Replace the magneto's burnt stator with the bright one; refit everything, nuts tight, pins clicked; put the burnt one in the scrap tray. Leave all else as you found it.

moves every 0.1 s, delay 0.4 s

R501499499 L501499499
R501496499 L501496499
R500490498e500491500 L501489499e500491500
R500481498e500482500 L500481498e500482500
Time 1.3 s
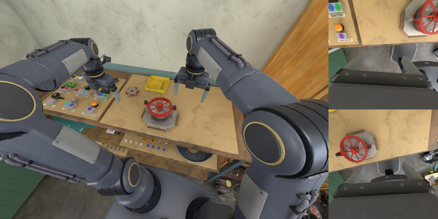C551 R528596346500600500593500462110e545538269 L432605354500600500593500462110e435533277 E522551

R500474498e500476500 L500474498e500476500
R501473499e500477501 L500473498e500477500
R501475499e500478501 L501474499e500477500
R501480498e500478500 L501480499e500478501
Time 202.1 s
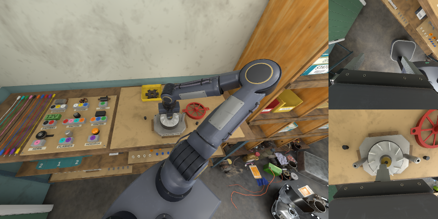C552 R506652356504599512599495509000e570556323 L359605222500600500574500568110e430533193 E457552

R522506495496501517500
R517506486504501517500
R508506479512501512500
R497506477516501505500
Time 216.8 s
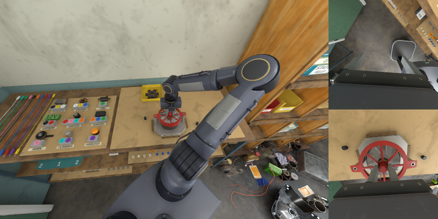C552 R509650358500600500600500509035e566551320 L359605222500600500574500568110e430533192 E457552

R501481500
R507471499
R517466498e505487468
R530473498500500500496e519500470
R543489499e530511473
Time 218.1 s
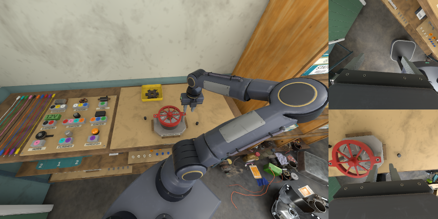C552 R538641357499600500600501509034e580554299 L359604222500600500574500568110e430533192 E457552

R509538500e510517512
R502532500
R500522499
R500511499
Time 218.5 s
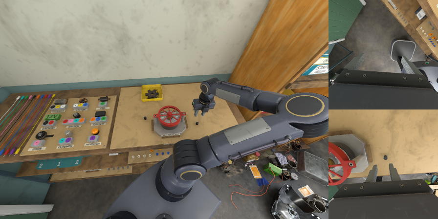C552 R555653357499600500600501509034e588561294 L359605222500600500574500568110e430533192 E457552

R500502499
hold
hold
R499512500
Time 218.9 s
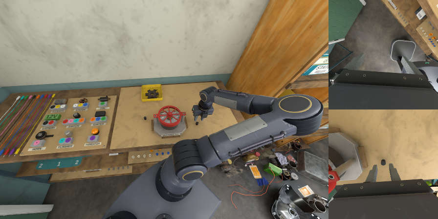C552 R556665357500600500600500509034e591568299 L359604222500600500574500568110e430533192 E457552

R499524500
R499527499
R500520499
R500510499
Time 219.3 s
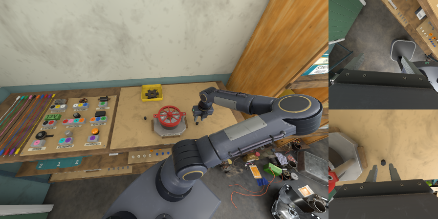C552 R556666357500600500600500509034e592568299 L359605222500600500574500568110e430533192 E457552

R499503500
hold
R500500500500500500466
hold
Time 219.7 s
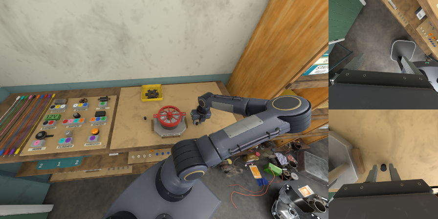C552 R556676357500600500600500509034e593573303 L359604222500600500574500568110e430533192 E457552

hold
R500499499
hold
hold
R500497499
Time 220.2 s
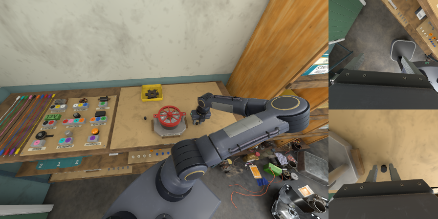C552 R556676357500600500600500509034e594574304 L359604222500600500574500568110e430533192 E457552

R500488499
R499476499
R497463500
R492455500e489476484
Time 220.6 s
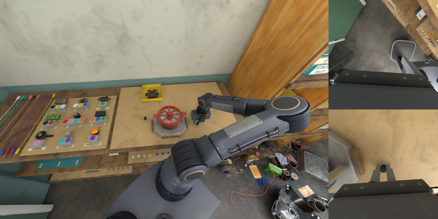C552 R556676357500600500600500509017e594574304 L359604222500600500574500568110e430533192 E457552

R484453501e487477488
R475456502e486479495
R467461503
R462464504
